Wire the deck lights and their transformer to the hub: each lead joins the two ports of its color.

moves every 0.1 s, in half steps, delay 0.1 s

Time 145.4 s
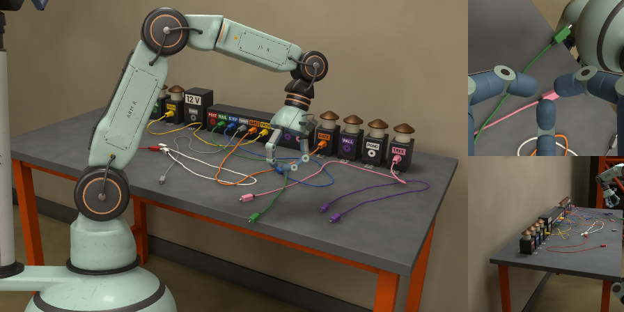C522 R526618527471588463405476519017t500483632i514508633m486508633e462543537

R500500500500500500500
hold
hold
R491508491500498500500
R482520482498496500500
R473528477498494502500
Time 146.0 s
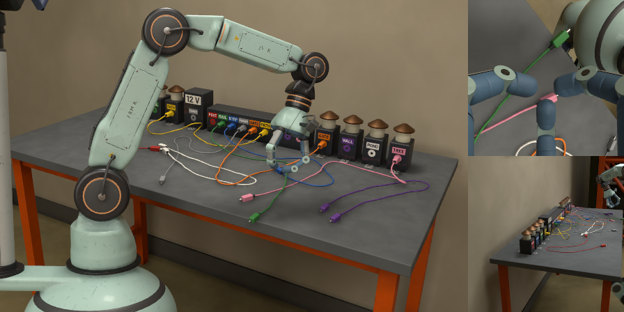C522 R525620526471588463404476518017t500483632i514508633m486508633e461542536

R471536475498494502500
R471542473496492502500
R473548473494492503500
R477550476496492502500
R482548482498494502500
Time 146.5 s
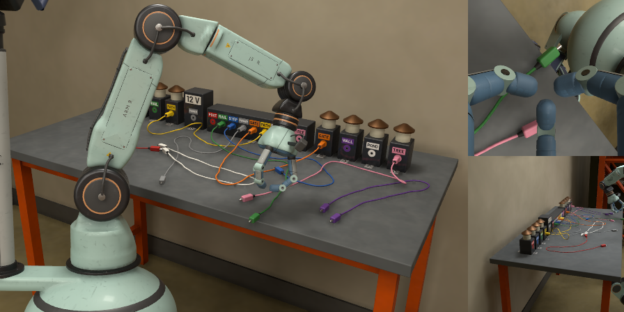C522 R518631518472586458404475512017t500483632i514508633m486508633e458541536

R489542489
R493536493
R496532496
R498528496
R500522498
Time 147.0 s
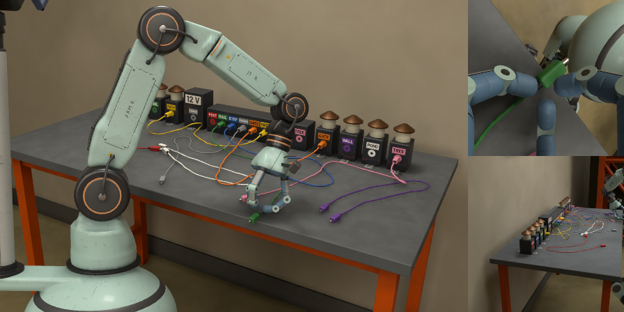C522 R515641516472586457404474510017t500483632i514508633m486508633e461542537

R500516500
hold
R500506500
Rt500505500i500500501m504497500
hold
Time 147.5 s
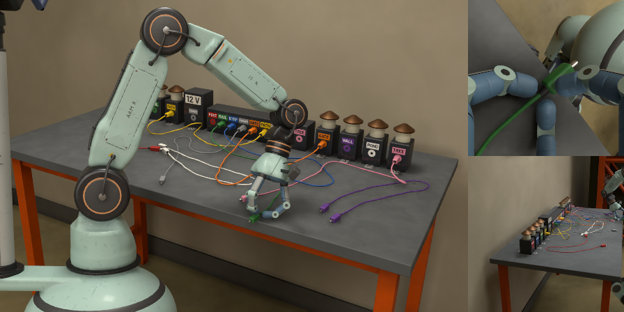C522 R515643516472586456404474510017t500484632i516509632m487508633e461543537

Rt500505500m505497500
Rt500504500i500500501m505498500
Rt500504500m505498500
Rt500499500m501500499
Rt500502498i496498498m504497496
R498504498t500503498i494497498m506496496
R498500498t500504498
